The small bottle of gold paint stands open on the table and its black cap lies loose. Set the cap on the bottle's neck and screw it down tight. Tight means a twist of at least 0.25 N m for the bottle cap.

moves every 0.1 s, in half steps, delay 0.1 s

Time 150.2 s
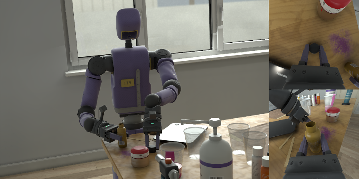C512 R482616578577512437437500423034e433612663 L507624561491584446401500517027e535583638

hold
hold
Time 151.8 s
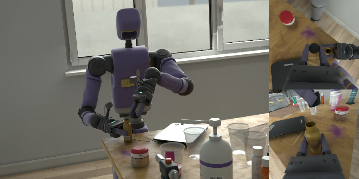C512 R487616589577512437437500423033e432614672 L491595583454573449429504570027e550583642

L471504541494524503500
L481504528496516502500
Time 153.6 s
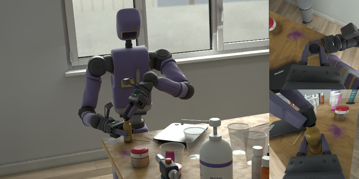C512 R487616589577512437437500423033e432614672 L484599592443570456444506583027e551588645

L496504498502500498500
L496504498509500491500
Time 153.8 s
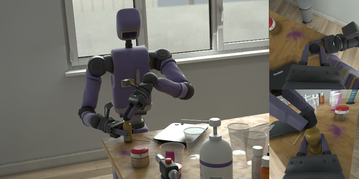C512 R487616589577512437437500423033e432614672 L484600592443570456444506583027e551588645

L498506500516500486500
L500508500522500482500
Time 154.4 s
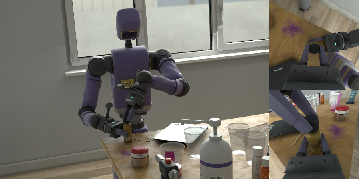C512 R487616589577512437437500423033e432614672 L483603591454584470445500583027e545583640

hold
hold
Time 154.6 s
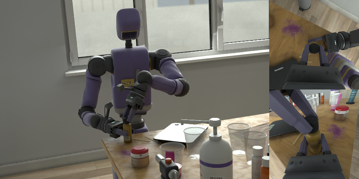C512 R487616589577512437437500423033e432614672 L483603591454584469445500583027e545583640

L502498502500500500500
hold
hold
hold
L502498502500500500513
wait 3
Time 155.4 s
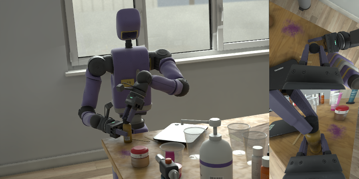C512 R487616589577513437437500423033e432614672 L483603591454584470445500583027e545583640

hold
hold
hold
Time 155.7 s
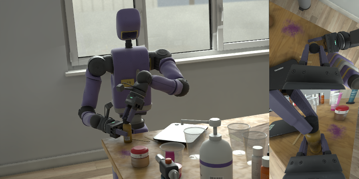C512 R487616589577513437437500423033e432614672 L483603591454584470445500583027e545583640

hold
L500500504502496500500
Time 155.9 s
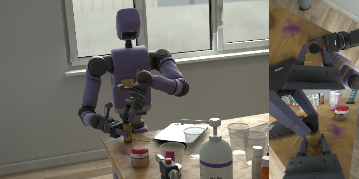C512 R487616589577512437437500423033e432614672 L483603591454584470445500583040e545583640

L502502504517480496500
L502504504533460490500
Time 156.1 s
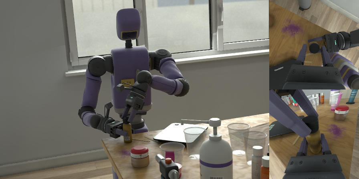C512 R487616589577512437437500423033e432614672 L483603591455584470444500583040e545583640

L502502504546438481500
L502500504553422476500
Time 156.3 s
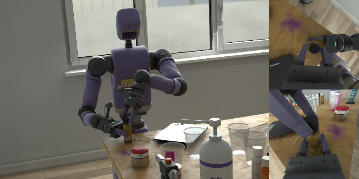C512 R487616589577512437437500423033e432614672 L483604591462589474432492573040e541581638

L502500504547418473500
L503500506538424470500
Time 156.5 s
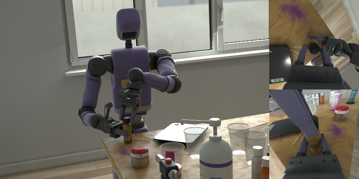C512 R487616589577512437437500423033e432614672 L483604591477596484413487548040e534576635

L503498506525442475500e443452492
L504498504514460481460
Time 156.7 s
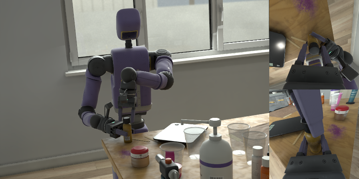C512 R487616589577512437437500423033e432614672 L483604592491599495402492519040e525571634

L504498502505480490500
hold
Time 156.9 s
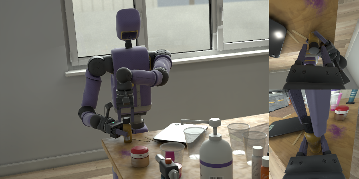C512 R487616589577512437437500423033e432614672 L484604592499600500400499503040e521567633

hold
hold
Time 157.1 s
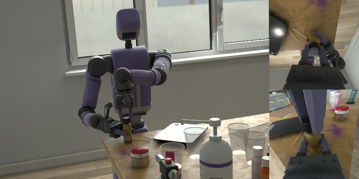C512 R487616589577512437437500423033e432614672 L484604592500600501400500501027e520566633

hold
L502498504500546500500
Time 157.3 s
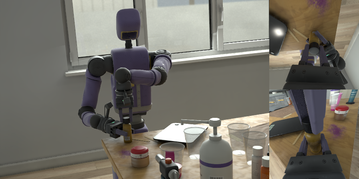C512 R487616589577512437437500423033e432614672 L484604592500600500400500501027e520566633

L502498504500592500500
L502498504500608502500
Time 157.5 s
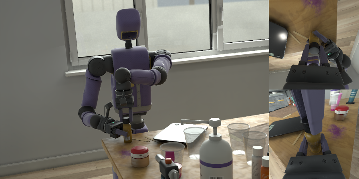C512 R487616589577512437437500423033e432614672 L484604592501600501403500524027e520566633

L502498504500608502500
L502498504500608502500
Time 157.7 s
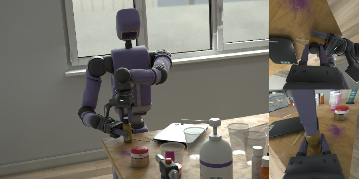C512 R487616589577512437437500423033e432614672 L484604592500600501421500561027e521565633

L502498504500610502500
L502498504500610502500
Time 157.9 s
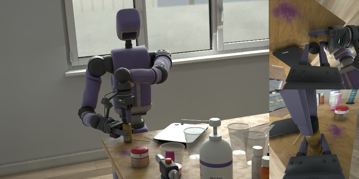C512 R487616589577512437437500423033e432614672 L484604592501600500452500588027e521564633

L502498504500608502500
L502498504500608502500
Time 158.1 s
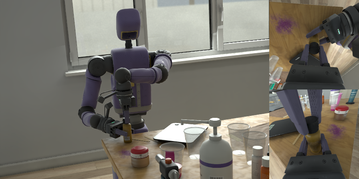C512 R487616589577512437437500423033e432614672 L484604592501600500492500600027e522564633

L502498504500610502500
L502498504502610502500
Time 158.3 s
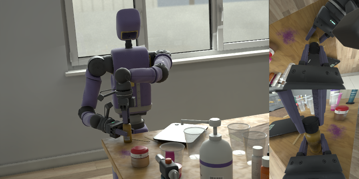C512 R487616589577512437437500423033e432614672 L484604592501600500532500595027e522563633

L501498506502610500500
L501498506500610500500
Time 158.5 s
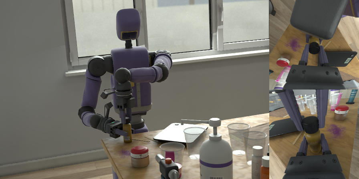C512 R487616589577513437437500423033e432614672 L484605592500600500568500573027e522562632

L501498506502608502500
L502498504502608502500
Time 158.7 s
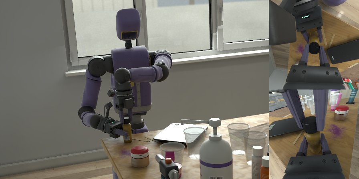C512 R487616589577512437437500423033e432614672 L484605592500600499592500540027e523562632

L502498504500610500500
L501498506500610500500
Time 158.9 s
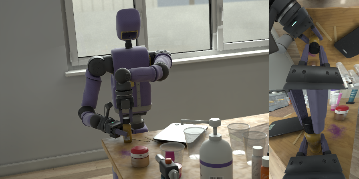C512 R487616589577513437437500423033e432614672 L484605592500600500600500500027e523561632

L501498506502602500510
L504498504502564500500
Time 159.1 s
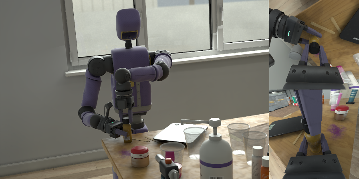C512 R487616589577512437437500423033e432614672 L483605592500600499592500460027e523561632

hold
L503498506
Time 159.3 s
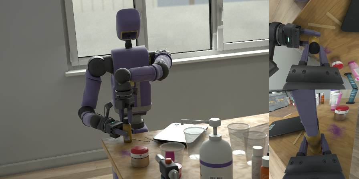C512 R487616589577513437437500423033e432614672 L484605592500600500583500444034e523560632

L502498504500492500500
L502500504500456500500
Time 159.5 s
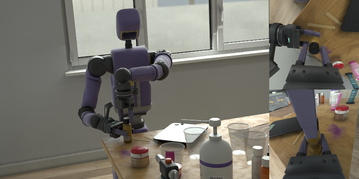C512 R487616589577513437437500423033e432614672 L484605592500600500583500444037e523560632

L502500504500416500500
L504498504500398500500
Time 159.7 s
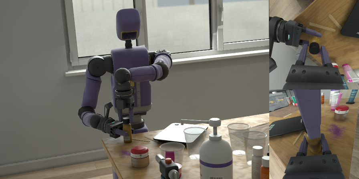C512 R487616589577513437437500423033e432614672 L483605592500600500593500464037e523561632

L504498504500394500500
L504498504500394500500e494510501
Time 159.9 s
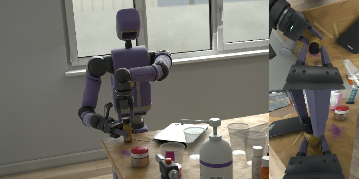C512 R487616589577513437437500423033e432614672 L484605592500600500600500503037e523561632

L502498504500394500500
L502500504500394500500
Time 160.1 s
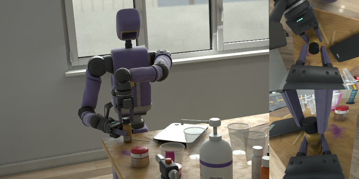C512 R487616589577513437437500423033e432614672 L484605592500600500591500542037e522562632

L502500504500396500500
L502498502498396500500
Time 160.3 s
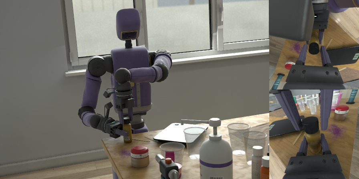C512 R487616589577513437437500423033e432614672 L484605592500600501567499574037e522562633

L502498502498394500500
L502498504500394500500
